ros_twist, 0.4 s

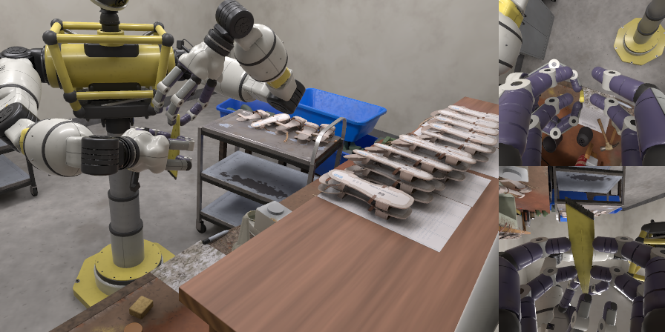R 682 159 414, -71 63 -31, -66 -75 0, 34, tips 29 -30 210, 29 30 210, -29 28 210, -29 -22 210. L 644 157 513, -11 -51 -85, -69 65 -31, 34, tips 29 30 235, 29 -30 234, -29 -30 234, -29 30 234. Camera 1826 -15 952, -83 31 -46, 31 95 7

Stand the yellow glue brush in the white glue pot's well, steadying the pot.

right_twist: {linear: {x: 0.000, y: 0.000, z: 0.000}, angular: {x: 0.00, y: 0.00, z: 0.00}}
right_gripper: {position: 0.020}
right_thumb: {thumb_x: 0.000, thumb_y: 0.000, thumb_z: 0.000}
right_index: {index_x: 0.000, index_y: 0.000, index_z: 0.000}
right_middle: {middle_x: 0.000, middle_y: 0.000, middle_z: 0.000}
right_ring: {ring_x: 0.000, ring_y: 0.000, ring_z: 0.000}
left_twist: {linear: {x: 0.000, y: 0.000, z: 0.000}, angular: {x: 0.00, y: 0.00, z: 0.00}}
left_gripper: {position: 0.026}
left_thumb: {thumb_x: 0.000, thumb_y: -0.012, thumb_z: 0.000}
left_index: {index_x: 0.000, index_y: 0.011, index_z: 0.000}
left_middle: {middle_x: 0.000, middle_y: 0.011, middle_z: 0.000}
left_ring: {ring_x: 0.000, ring_y: -0.011, ring_z: 0.000}
